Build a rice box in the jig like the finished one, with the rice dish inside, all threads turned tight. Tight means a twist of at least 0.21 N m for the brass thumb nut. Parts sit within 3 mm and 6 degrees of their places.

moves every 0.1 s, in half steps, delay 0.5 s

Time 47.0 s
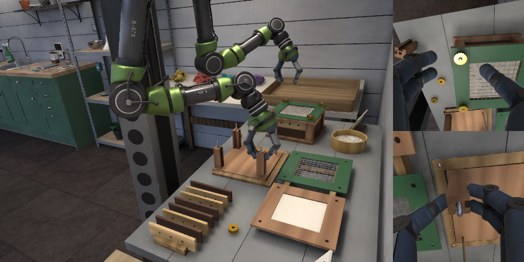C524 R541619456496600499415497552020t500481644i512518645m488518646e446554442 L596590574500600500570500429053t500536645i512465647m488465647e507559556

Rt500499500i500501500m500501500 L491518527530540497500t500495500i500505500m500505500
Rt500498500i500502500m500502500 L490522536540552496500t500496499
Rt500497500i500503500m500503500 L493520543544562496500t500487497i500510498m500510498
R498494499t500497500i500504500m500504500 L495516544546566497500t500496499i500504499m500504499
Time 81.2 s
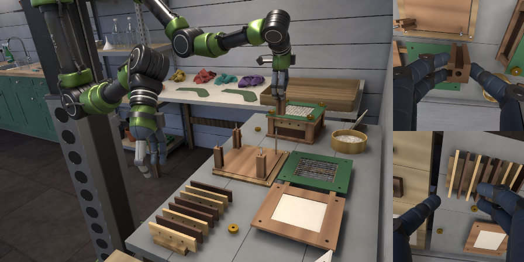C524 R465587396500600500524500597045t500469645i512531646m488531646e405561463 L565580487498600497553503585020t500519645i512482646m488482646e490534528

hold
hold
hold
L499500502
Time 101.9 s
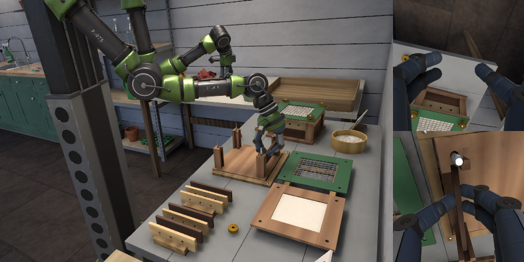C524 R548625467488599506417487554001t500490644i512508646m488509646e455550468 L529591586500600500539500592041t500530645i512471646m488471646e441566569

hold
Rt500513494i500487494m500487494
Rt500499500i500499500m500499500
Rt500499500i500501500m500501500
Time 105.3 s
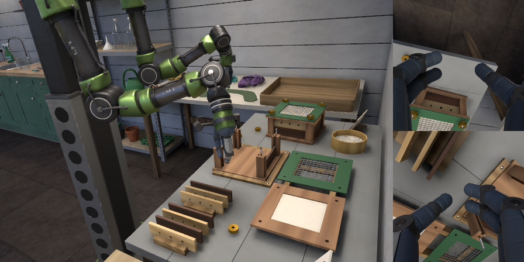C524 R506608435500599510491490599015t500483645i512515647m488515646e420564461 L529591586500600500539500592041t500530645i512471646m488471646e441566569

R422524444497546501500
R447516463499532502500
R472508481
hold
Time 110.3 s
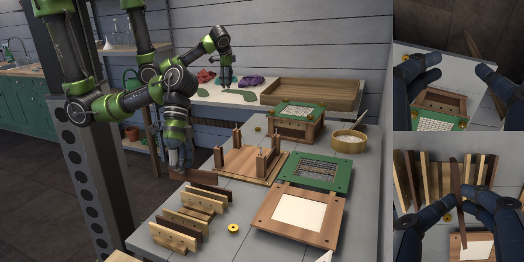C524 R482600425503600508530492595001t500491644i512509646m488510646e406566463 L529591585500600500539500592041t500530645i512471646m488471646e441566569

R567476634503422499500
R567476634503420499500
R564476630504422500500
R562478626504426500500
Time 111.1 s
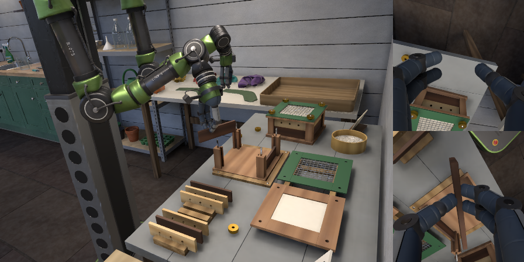C524 R503592466494600508448490585001t500491644i512509646m488510646e415565466 L529591586500600500539500592041t500530645i512471646m488471646e441566569

R509576520
R500578507501494498500t500527484i500475486m500476487
R499558502
R497534501
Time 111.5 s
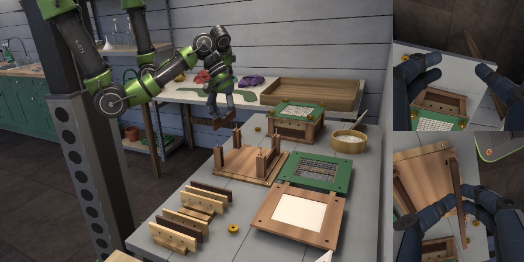C524 R513592485490599506419489558001t500491644i512509646m488510646e425563471 L529591586500600500539500592041t500530645i512471646m488471646e441566569

hold
hold
hold
hold
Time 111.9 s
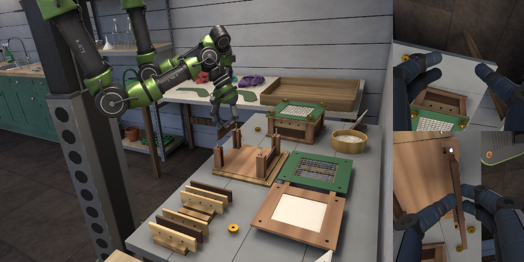C524 R514604488490599505416489553001t500491644i512509646m488510646e424563471 L529591586500600500539500592041t500530645i512471646m488471646e441566569

hold
R498502496503502499500
R498504496
R499506495503504502500
R498506496
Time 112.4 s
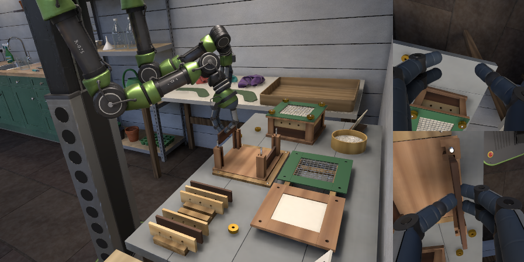C524 R514606488490599505416489553001t500491644i512509646m488510646e423563470 L529591586500600500539500592041t500530645i512471646m488471646e441566569

R498506496502502501500
R497508498
R497508501
R497508501
R497508501
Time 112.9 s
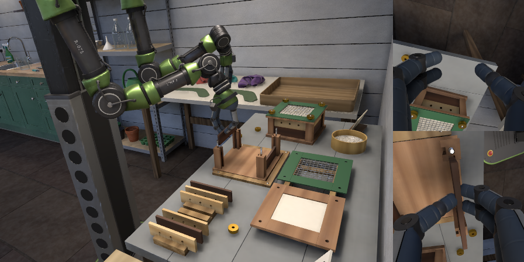C524 R514607488490599507417488554001t500491644i512509646m488510646e423563470 L529591586500600500539500592041t500530645i512471646m488471646e441566569

R498506499
hold
hold
Rt500526485
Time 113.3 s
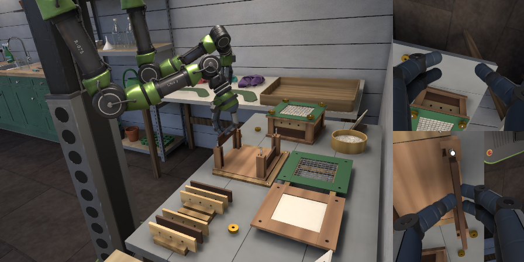C524 R514608488490599508417487554001t500491644i512509646m488510646e423563470 L529591586500600500539500592041t500530645i512471646m488471646e441566569

hold
hold
R497514501
R497530501
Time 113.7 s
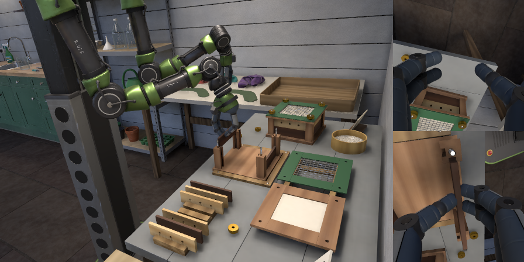C524 R514610488490599508417487554001t500491644i512509646m488509646e423563470 L529591586500600500539500592041t500530645i512471646m488471646e441566569

R496548500
R496556500
R497560498
R498560499
R498554499
R498544499
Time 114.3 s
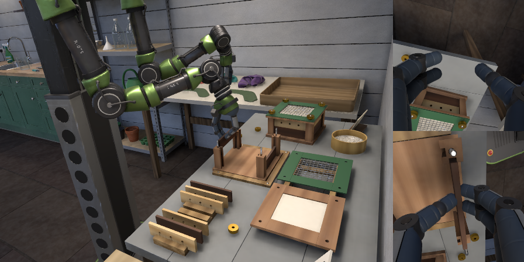C524 R514614488490599508417487554001t500491644i512509646m488509646e422563470 L529591586500600500539500592041t500530645i512471646m488471646e441566569

R498528499
hold
hold
hold
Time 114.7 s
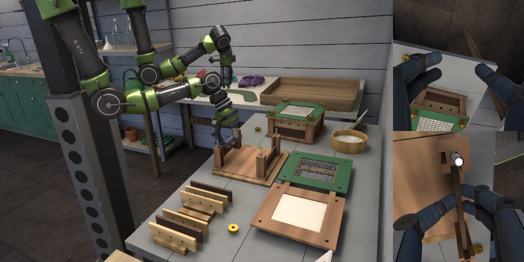C524 R514624488489599507417487554001t500491644i512509646m488509646e422563470 L529591586500600500539500592041t500530645i512471646m488471646e441566569

Rt500525486i500476486
Rt500512495i500488495m500488495
Rt500499500i500500501m500500501
Rt500499500i500502500m500502500
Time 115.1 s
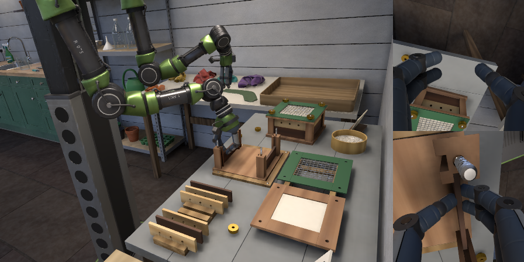C524 R514628488490599508417487554001t500491644i512509646m488509646e422563470 L529591586500600500539500592041t500530645i512471646m488471646e441566569

Rt500498500i500503500m500503500
Rt500498499i500503499m500503499
hold
Rt500498500
Ri500503500m500502500
R497498501t500498501
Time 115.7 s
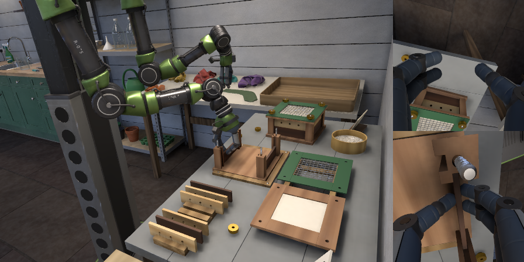C524 R514628488490599508417487554006t500488645i512511647m488511647e422563470 L529591586500600500539500592041t500530645i512471646m488471646e441566569

Rt500498501m500501501
R497484501t500498501m500501501
R498462499
R498428499
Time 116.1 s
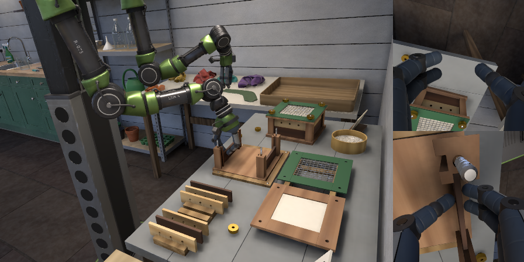C524 R514628488490599508417487554011t500486644i512513646m488514646e422563470 L529591586500600500539500592041t500530645i512471646m488471646e441566569

R498396499
R497378498
R496374495
R491392488499506502500
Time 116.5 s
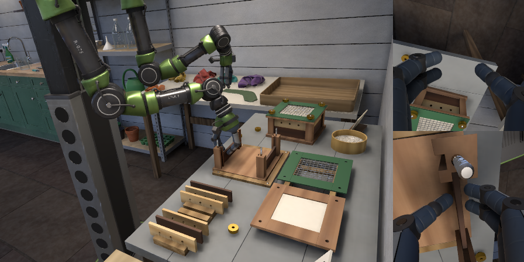C524 R514627488490599508417487554014t500484645i512515646m488515647e422563470 L529591586500600500539500592041t500530645i512471646m488471646e441566569

R485418475499514502500
R472452453499526502500
R461482430498538499500
R447508405498550499500
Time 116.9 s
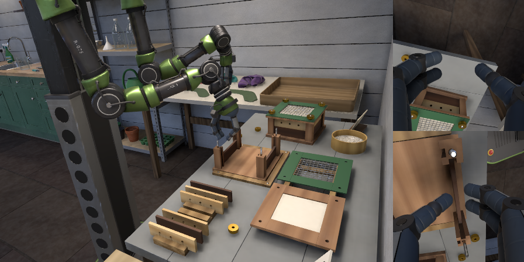C524 R514607488490599508417488554015t500484645i512515646m488516647e423563470 L529591586500600500539500592041t500530645i512471646m488471646e441566569

R440524387498560499500
R434532376498566499500
R432536373498568499500
R432538373497570501500
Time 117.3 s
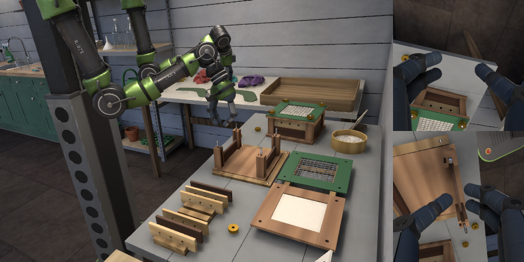C524 R511597481491599508425488564015t500484645i512515646m488516647e422564469 L529591586500600500539500592041t500530645i512471646m488471646e441566569

R430538372497570501500
R430536372497570501500
R430536372496570500500
R432536373496570500500
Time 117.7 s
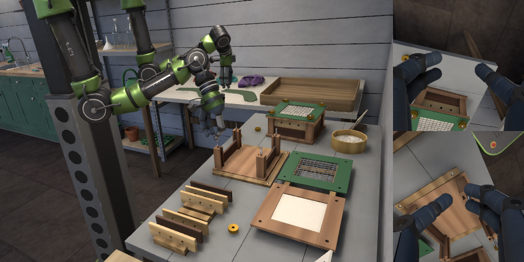C524 R502601464495599510448488585015t500484645i512515646m488516647e414565466 L529591586500600500539500592041t500530645i512471646m488471646e441566569

R432538373497570501500
R433536375496568502500
R435534379496566502500
R445530394496558502500
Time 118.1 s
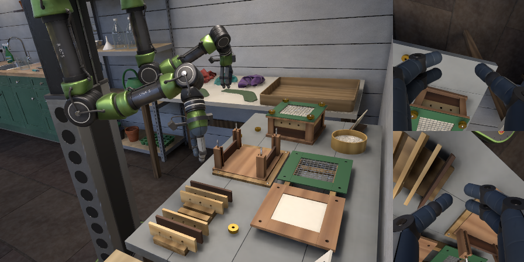C524 R489608439500599511492489599015t500484645i512515646m488516647e404566464 L529591586500600500539500592041t500530645i512471646m488471646e441566569

R456524415497546501500
R470516445497530501500
hold
hold
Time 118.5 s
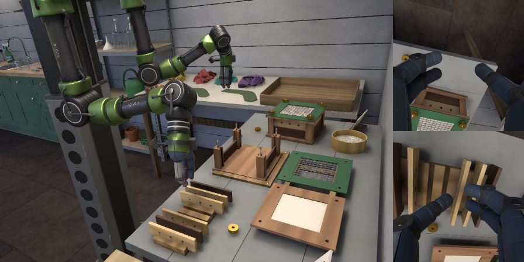C524 R478614418503600509532490594015t500484645i512515646m488516647e403566464 L529591585500600500539500592041t500530645i512471646m488471646e441566569

hold
hold
R500514500
R498528499
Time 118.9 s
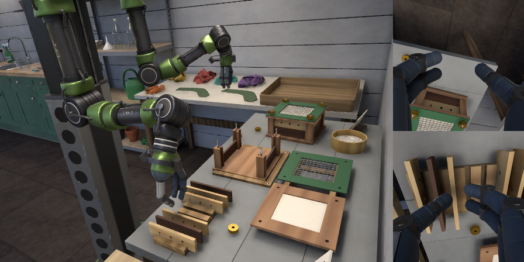C524 R472618407505600508552491585015t500484645i512515646m488516647e405566463 L529591585500600500539500592041t500530645i512471646m488471646e441566569

R498544499
R497548501
R499546502
R499536502500500500500
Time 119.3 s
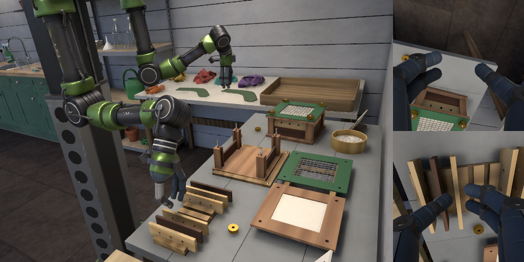C524 R472618406505600507552492585015t500484645i512515646m488516647e405566463 L529591586500600500539500592041t500530645i512471646m488471646e441566569

R499522502
R498510499
hold
hold
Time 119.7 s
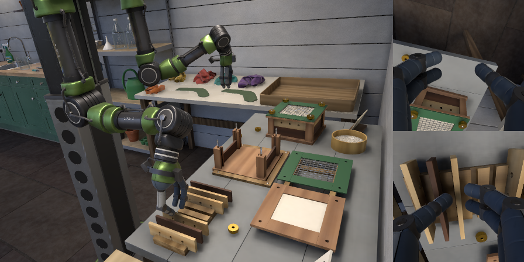C524 R472626406505600507552492585015t500484645i512515646m488516647e405566463 L529591585500600500539500592041t500530645i512471646m488471646e441566569

hold
hold
hold
Rt500502500i500499500m500498500
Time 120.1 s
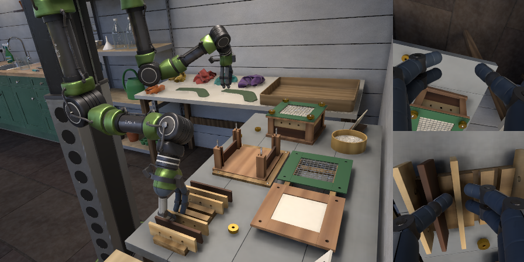C524 R472629406505600507552492585015t500484645i512515646m488516647e405566463 L529591585500600500539500592041t500530645i512471646m488471646e441566569

Rt500505500i500495500m500494500
hold
Rt500505500i500495500m500494500
Rt500505500i500495500m500494500
Rt500500499i500495500m500499499
Rt500509496i500494497m500492496
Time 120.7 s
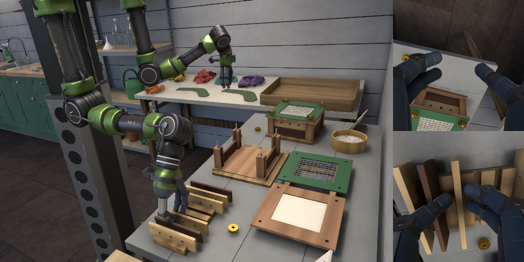C524 R472629406505600507552492585014t500484645i512515646m488515647e405566463 L529591585500600500539500592041t500530645i512471646m488471646e441566569

Rt500520489i500486493m500483492
Rt500530481i500478488m500476487
R499480502t500530481i500477488m500476487
R499456502t500528482
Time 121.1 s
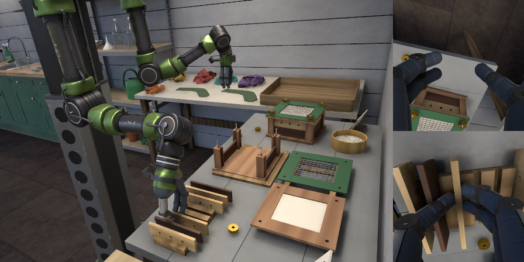C524 R472629406505600507552492585005t500489646i512511647m488510648e405566463 L529591585500600500539500592041t500530645i512471646m488471646e441566569

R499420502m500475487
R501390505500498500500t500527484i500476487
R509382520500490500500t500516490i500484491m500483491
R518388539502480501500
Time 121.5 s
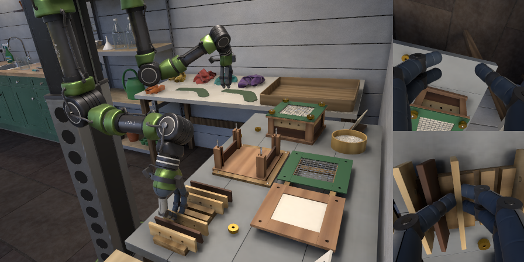C524 R472628406504600507552492585001t500491644i512509646m488509646e405566463 L529591585500600500539500592041t500530645i512471646m488471646e441566569

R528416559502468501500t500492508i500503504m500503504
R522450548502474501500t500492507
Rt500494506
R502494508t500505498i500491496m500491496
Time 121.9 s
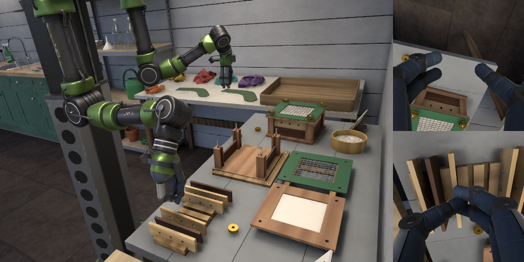C524 R473613407505600507551492586000t500502638i512501643m488501643e405566463 L529591585500600500539500592041t500530645i512471646m488471646e441566569

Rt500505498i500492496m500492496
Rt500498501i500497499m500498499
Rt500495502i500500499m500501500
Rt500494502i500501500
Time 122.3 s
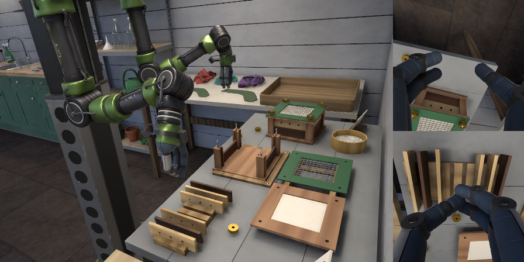C524 R476602415503600508538492592000t500499643i512504647m488504647e406566463 L529591586500600500539500592041t500530645i512471646m488471646e441566569

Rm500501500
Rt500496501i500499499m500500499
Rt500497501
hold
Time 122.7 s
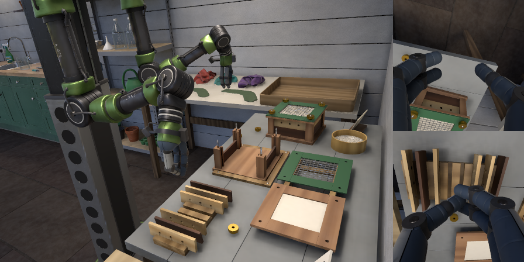C524 R477602415503600508538491592000t500500643i512504647m488503647e406566463 L529591585500600500539500592041t500530645i512471646m488471646e441566569

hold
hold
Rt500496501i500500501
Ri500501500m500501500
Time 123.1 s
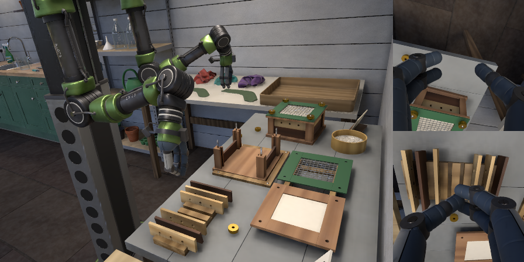C524 R477602415503600508538491592000t500499642i512504646m488503646e406566463 L529591586500600500539500592041t500530645i512471646m488471646e441566569

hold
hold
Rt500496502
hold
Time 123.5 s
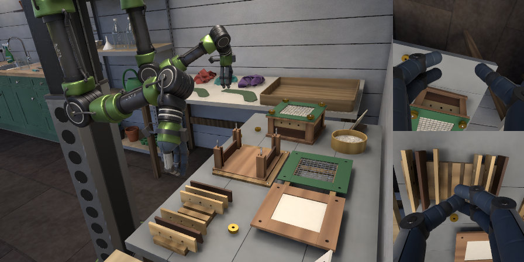C524 R477602415503600508538491592000t500499642i512504646m488503646e406566463 L529591585500600500539500592041t500530645i512471646m488471646e441566569

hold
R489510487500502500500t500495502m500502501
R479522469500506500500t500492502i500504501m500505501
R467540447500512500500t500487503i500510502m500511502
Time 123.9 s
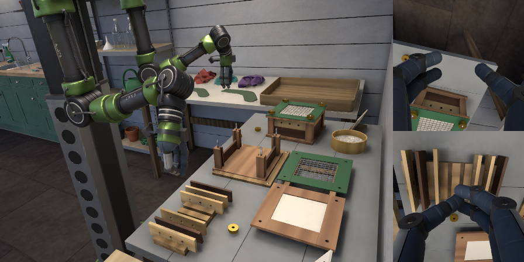C524 R477602415503600508538491592000t500498642i512504646m488503646e406566463 L529591585500600500539500592041t500530645i512471646m488471646e441566569

R456550429498516499500t500484502i500513501m500514501
R451558419498518499500t500489502
R451558419498518499500t500495501i500505500m500505500
R457550432498516499500t500499501m500501500
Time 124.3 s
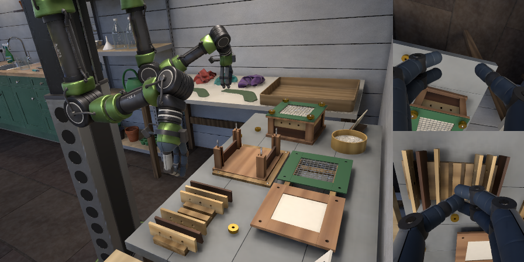C524 R475603413503600508539491592000t500497642i512504646m488504646e406566463 L529591586500600500539500592041t500530645i512471646m488471646e441566569

R468538448498512499500t500501500
R478522470i500499500m500499500
Rt500501500
R495502497t500501500
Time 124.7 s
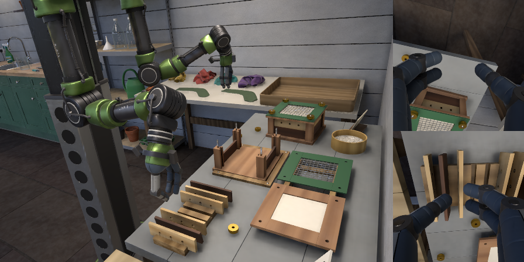C524 R468613400504600508547491588017t500482645i512516647m488517647e405566463 L529591585500600500539500592041t500530645i512471646m488471646e441566569

Rm500499500
hold
Rt500501500i500499499m500499499
R499506502
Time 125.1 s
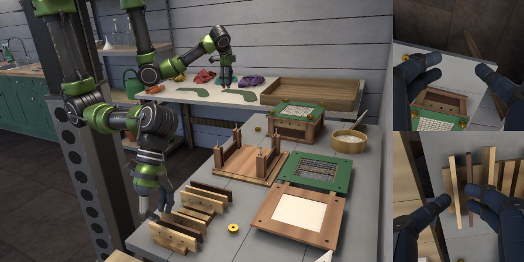C524 R464618394505600507552491585016t500483645i512516647m488516647e406566462 L529591585500600500539500592041t500530645i512471646m488471646e441566569

R499520502
R499534502
R499546502502502501500
R500548500
R500542500
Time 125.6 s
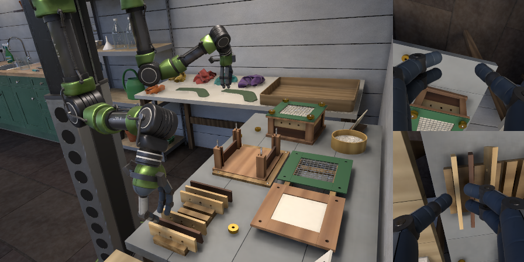C524 R464618394505600507552491585014t500484645i512515646m488515647e406566462 L529591585500600500539500592041t500530645i512471646m488471646e441566569

R500530500
hold
hold
hold
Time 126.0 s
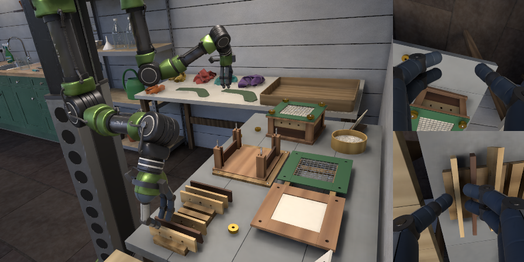C524 R464625394504600508552491585013t500484645i512514646m488515646e406566462 L529591585500600500539500592041t500530645i512471646m488471646e441566569

hold
Rt500504500i500496500m500496500
hold
Rm500496500
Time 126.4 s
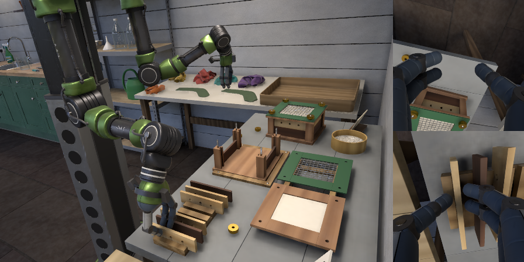C524 R464629394504600508553491585013t500484645i512514646m488515646e407565461 L529591585500600500539500592041t500530645i512471646m488471646e441566569

Rt500504500i500496500m500496500
Rt500499500i500496500m500496500
Rt500499500i500501500m500499500
Rt500511495i500492496m500492496
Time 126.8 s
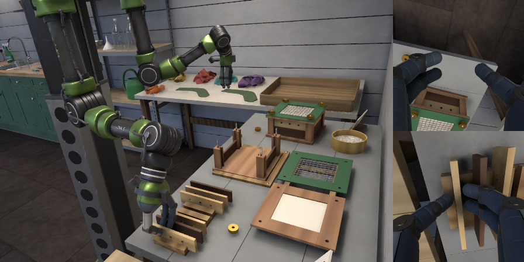C524 R464629394504600508553491585009t500487645i512512646m488512646e406565461 L529591585500600500539500592041t500530645i512471646m488471646e441566569

Rt500524488i500484492m500484492
Rt500530482i500477488m500478488
hold
R497486501i500477488m500477488
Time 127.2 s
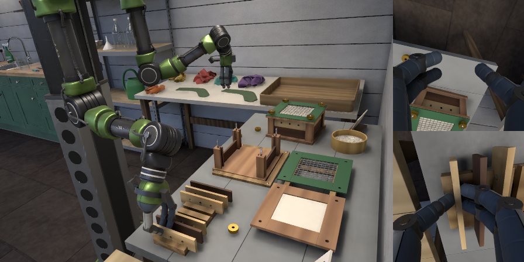C524 R464629394504600508553491585006t500486645i512510647m488510647e406565461 L529591585500600500539500592041t500530645i512471646m488471646e441566569

R497464501t500526484
R499434502
R501408503500498500500
R510398511500494500500
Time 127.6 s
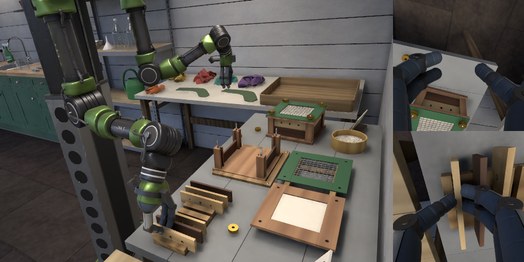C524 R464629394504600508553491585002t500491644i512509646m488509646e406566461 L529591585500600500539500592041t500530645i512471646m488471646e441566569

R523406523500486500500
R543426540500476500500
R566446561500464500500
R586462578502454501500
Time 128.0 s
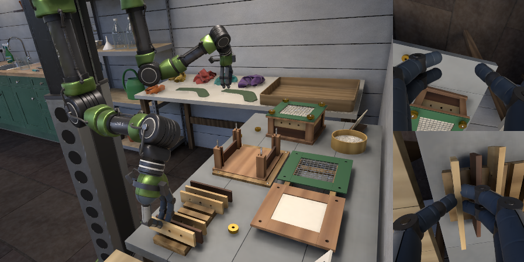C524 R464622394504600508553491585001t500491644i512509646m488509646e406566462 L529591585500600500539500592041t500530645i512471646m488471646e441566569

R600470590503446499500
R608474596503442499500
R609474598503440499500
R611474599503440499500
